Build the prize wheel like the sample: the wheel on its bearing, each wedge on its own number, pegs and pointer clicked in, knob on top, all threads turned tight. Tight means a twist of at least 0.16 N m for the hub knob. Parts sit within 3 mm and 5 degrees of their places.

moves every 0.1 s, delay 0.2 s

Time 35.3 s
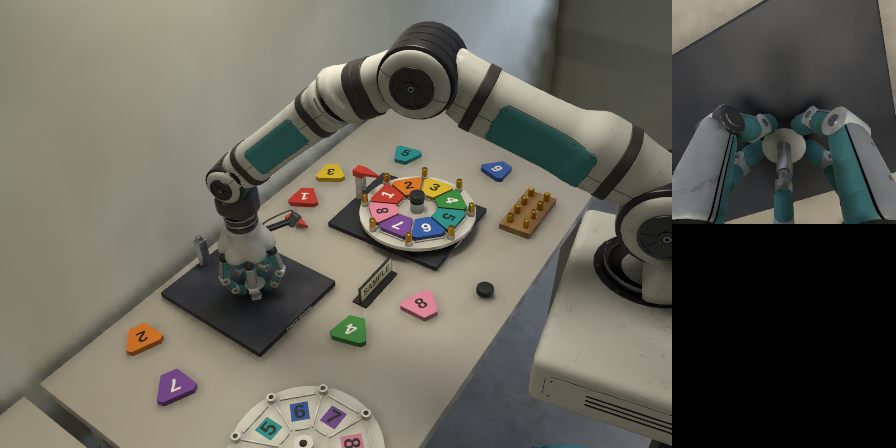C540 R444721473500600500454500411032t500476646i523494646m515520647r486519646l477492646e521599441

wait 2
Rt500509496i487503494m491488493r509488493l514505493
Rt500503499i495501498m497496498r503496498l505502498
R502499500500501500500t500499500i501500500m500501500r500501500l499500500
R502498500
R502491500t500499500m500500499r500500499
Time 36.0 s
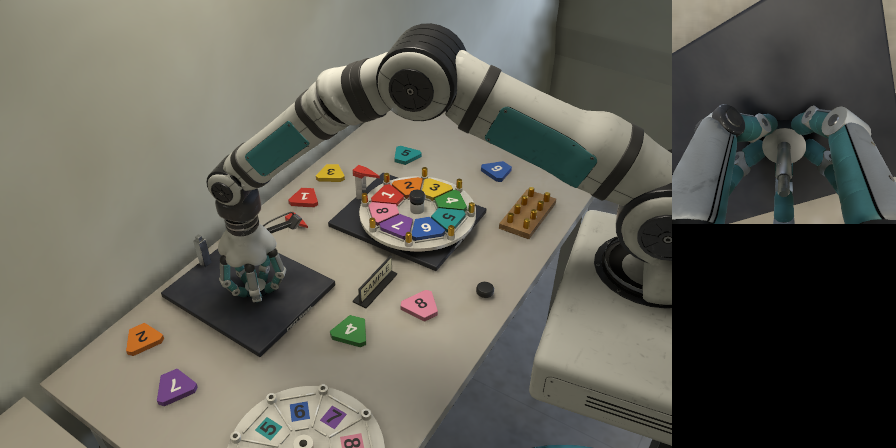C540 R444722473500600500454500411035t500476646i524493646m516521647r485521647l475492646e521599441

R502480500500499500500t500499500i501499500l500500499
R502462500t500497500i503499500m502502500r499501500l498499500
R502448498t500494500i506498500m504505500r496505500l494498500
R505441489t500494500i505498500m503505500l495498500
R508442479i504498500
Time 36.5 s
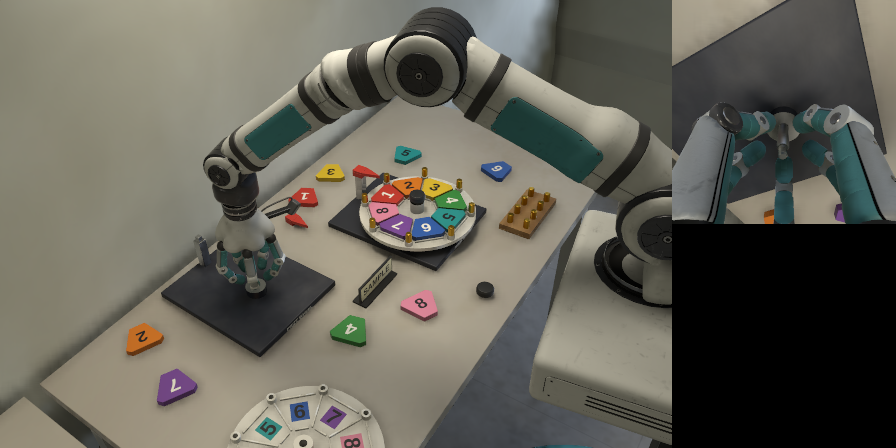C540 R444707473500600501454500411040t500472646i527492646m517523647r484523646l473491646e525590439

R513454464
R518471451
R521490443
R522504440
R522514440
